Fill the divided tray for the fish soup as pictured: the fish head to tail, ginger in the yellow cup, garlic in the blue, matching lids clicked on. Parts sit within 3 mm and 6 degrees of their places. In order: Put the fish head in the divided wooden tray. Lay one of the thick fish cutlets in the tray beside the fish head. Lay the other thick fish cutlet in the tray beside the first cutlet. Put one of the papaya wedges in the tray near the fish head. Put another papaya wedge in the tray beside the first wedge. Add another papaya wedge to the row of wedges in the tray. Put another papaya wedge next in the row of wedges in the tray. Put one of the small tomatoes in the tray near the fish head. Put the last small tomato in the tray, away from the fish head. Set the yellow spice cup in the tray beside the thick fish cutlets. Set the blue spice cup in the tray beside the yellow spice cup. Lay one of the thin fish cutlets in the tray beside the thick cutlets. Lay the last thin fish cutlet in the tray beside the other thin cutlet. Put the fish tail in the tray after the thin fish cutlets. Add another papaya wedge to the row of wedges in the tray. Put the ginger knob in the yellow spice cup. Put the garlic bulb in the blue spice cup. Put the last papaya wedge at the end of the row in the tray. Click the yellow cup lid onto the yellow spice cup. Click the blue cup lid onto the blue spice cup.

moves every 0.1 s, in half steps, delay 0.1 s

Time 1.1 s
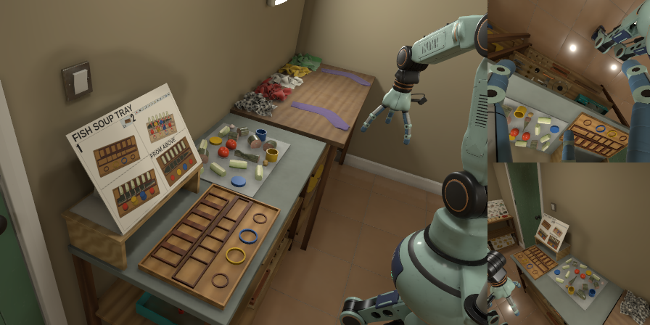C534 R639642526500600500460500408142t500418647i571541647m429541647e647539449

hold
B502498500
B508493500
B517487500
B525481500
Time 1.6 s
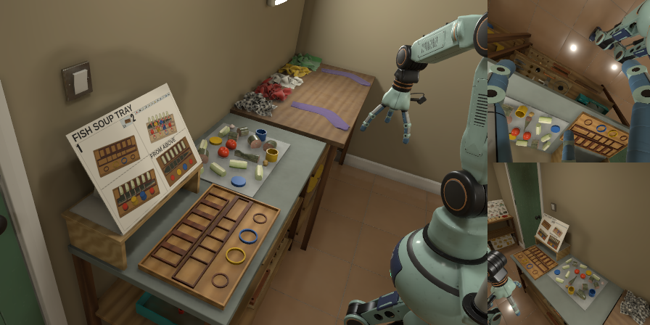C534 R638642528500600501460501408142t500418647i571541647m429541647e646539451

B532475500
B537471500
B541468500
B543466500
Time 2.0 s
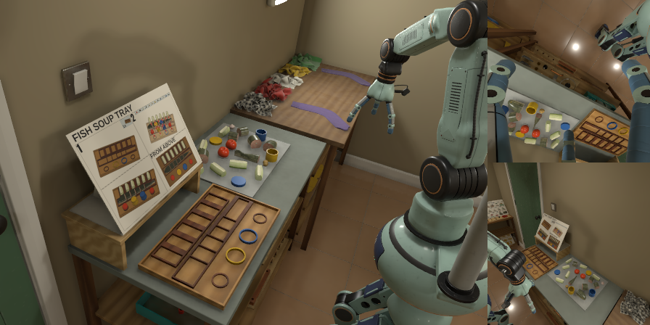C534 R629642545500600500460500408142t500418647i571541647m429541647e638539465

B544466500
B542467500
B540468500
B536472500
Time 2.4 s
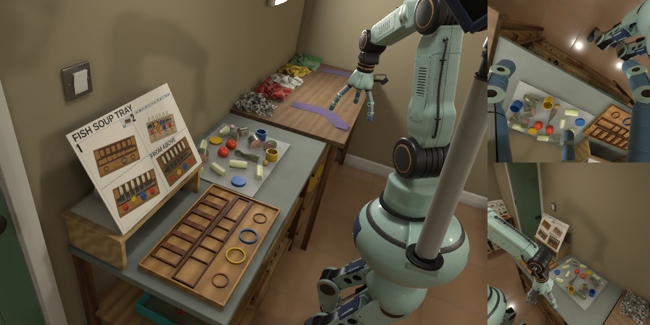C534 R618642566500600500460500408142t500418647i571541647m429541647e627539487

B530477500
B522482500
B515488500
hold
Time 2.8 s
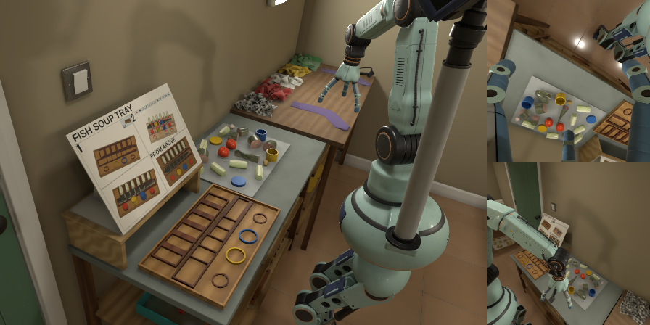C534 R610642580500600500460500408142t500418647i571541647m429541647e619539502

hold
hold
hold
hold
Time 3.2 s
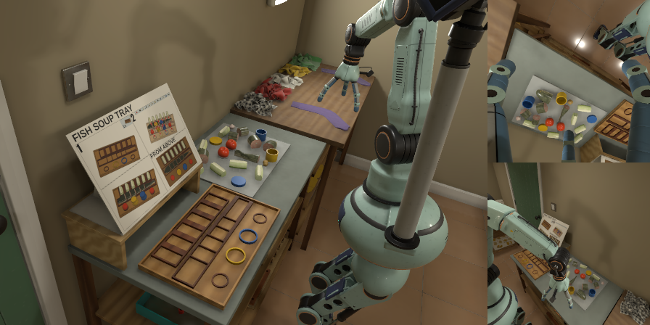C534 R610642580500600500460500408142t500418647i571541647m429541647e618539504

hold
hold
hold
R486500506500508500500t500509500i492495500m508495500
